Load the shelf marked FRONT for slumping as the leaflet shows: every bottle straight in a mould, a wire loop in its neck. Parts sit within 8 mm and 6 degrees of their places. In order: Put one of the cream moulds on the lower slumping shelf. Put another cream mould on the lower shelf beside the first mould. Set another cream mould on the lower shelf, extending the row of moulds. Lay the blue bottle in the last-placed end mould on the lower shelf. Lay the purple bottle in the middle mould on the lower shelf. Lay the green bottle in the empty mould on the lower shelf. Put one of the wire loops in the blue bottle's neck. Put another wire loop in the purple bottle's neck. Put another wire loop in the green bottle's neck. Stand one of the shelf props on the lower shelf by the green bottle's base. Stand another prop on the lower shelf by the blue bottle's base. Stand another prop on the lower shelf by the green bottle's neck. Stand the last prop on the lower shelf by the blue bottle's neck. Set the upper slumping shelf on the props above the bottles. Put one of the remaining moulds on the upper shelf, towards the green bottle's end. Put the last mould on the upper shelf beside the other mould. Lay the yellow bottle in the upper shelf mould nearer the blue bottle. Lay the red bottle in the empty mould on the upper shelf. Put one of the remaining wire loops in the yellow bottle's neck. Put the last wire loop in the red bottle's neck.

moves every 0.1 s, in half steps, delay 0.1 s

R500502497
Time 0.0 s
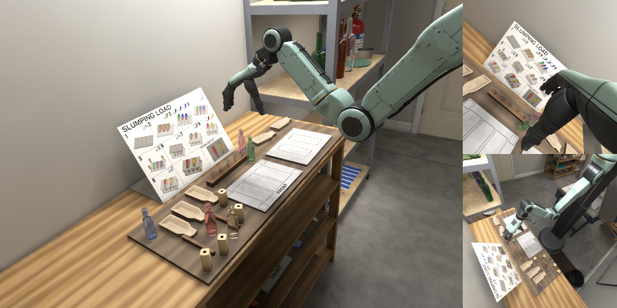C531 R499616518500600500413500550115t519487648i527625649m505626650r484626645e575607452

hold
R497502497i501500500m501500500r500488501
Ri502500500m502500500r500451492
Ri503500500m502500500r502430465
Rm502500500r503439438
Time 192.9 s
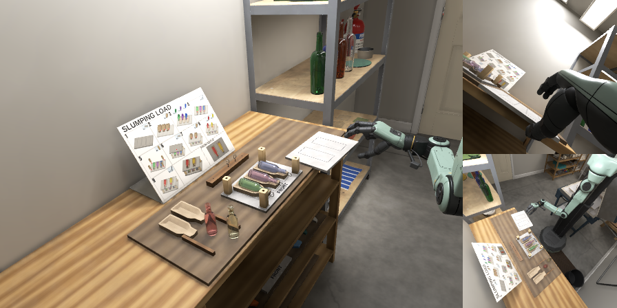C531 R602666525425551542455414525079t519507649i530605650m508605650r487548580e630647414

R500534500514496526500
R494528503510498519500
R493522504505498511500
R493514501504498507500
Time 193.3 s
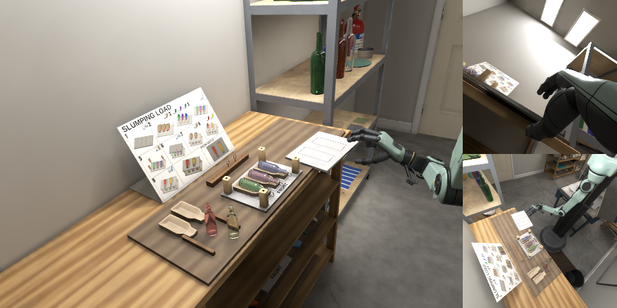C531 R602672525416532544471405515079t519507649i530605650m508605650r487548580e633646422

R496508499503498503500
hold
R499502499500500500500
hold
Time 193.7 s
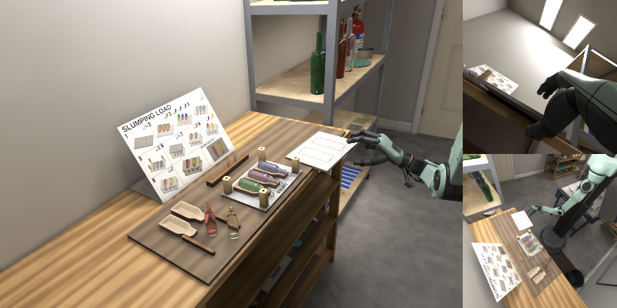C531 R602673526415529544474404513079t519507649i530605650m508605650r487548580e634645426

hold
R486500508t500501500m500498500
R473502518t500505500i500496500m500495500
R467502526t500508500i500493500m500491500
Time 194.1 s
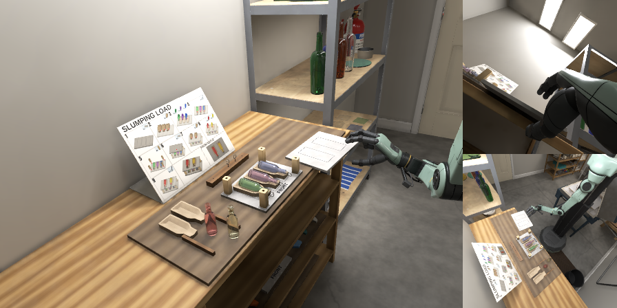C531 R600673527415529544474404513079t519507649i530605650m508604650r487548580e634645427

R464500529t500511500i500490500m500490500
R464500529t500511500i500489500m500489500
R467500526t500510500i500490500m500495500
R473500521t500502500i500495500m500495500
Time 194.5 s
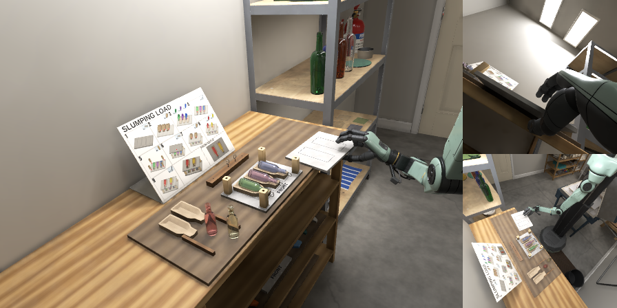C531 R592674534415529544474404513054t520519649i530593650m508592650r487548580e633644433

R480502514t500502500i500497500
R490504507i500498500
R497506500t500506499i500496499m500497499r500500498
R499504496t500502500i500499500m500500499r500500499
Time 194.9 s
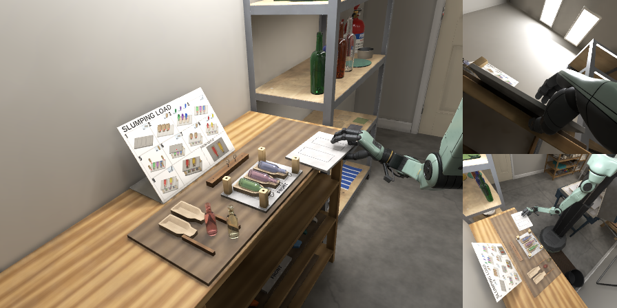C531 R589674537415529544474404513047t520522649i530589650m508589650r487548580e633643437

Ri500501500r500500501
Rm500501500r500500501
R497502497
hold
R497500497
Rt500502500i500498500m500499501
Rt500506500i500494500m500496501
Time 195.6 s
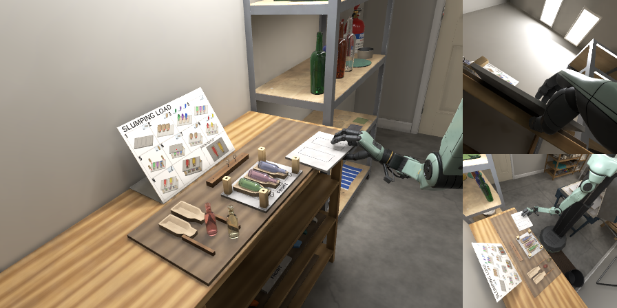C531 R589675537415529544474404513046t519524649i530589650m508589649r487549580e633642437

Rm500495500
Rt500505500i500494500m500494500
Rt500504500i500494500m500494500
Rt500504500i500494500m500495500
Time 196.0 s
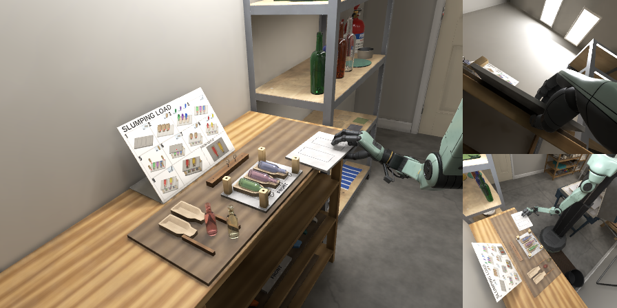C531 R589675537415529544474404513035t520529649i530583650m508584650r487549580e633642437

Rt500504500i500494500m500494500
Rt500505500i500494500m500494500
Rt500505500i500494500m500495500
Rt500505500i500494500m500494500
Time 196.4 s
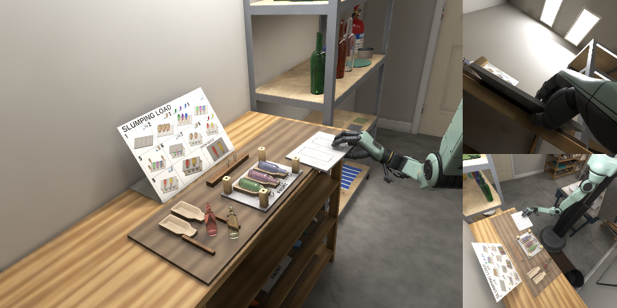C531 R589675537415529544474404513023t520534649i530575650m508577650r487549580e633642437

Rt500505500i500494500m500494500
Rt500505500i500494500m500494500
Rt500505500i500494500m500494500
Rt500500499i500498499m500494499
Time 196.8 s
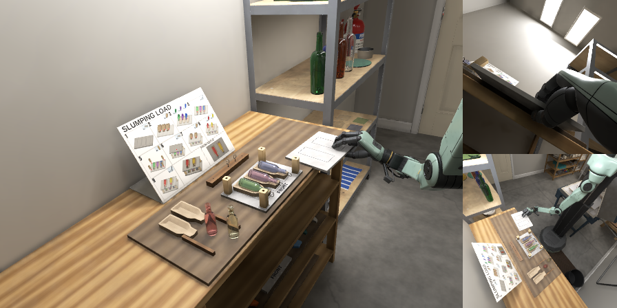C531 R589675537415529544474404513010t520540649i531569651m508569650r487549580e633642437

Rt500508498i499495498m500497498r500500499
Rt502522492i498488495m499491494r500500497
Rt504534486i496482493m499486492r500500496
Rt504536484i496481492m499484491
Rr500500496
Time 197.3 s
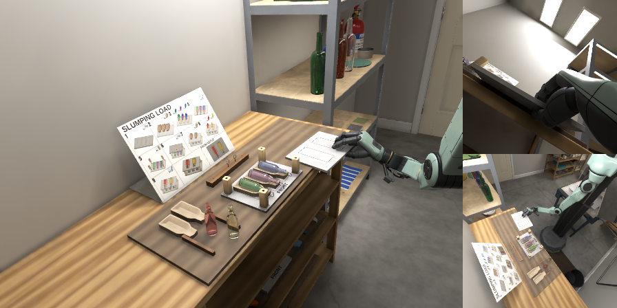C531 R589675537415529544474404513006t520542648i531567650m508567649r486549578e633642437

Rm498485492
Rr500500497
Rr500500497
hold
Rr500500497
R499498496500500500500
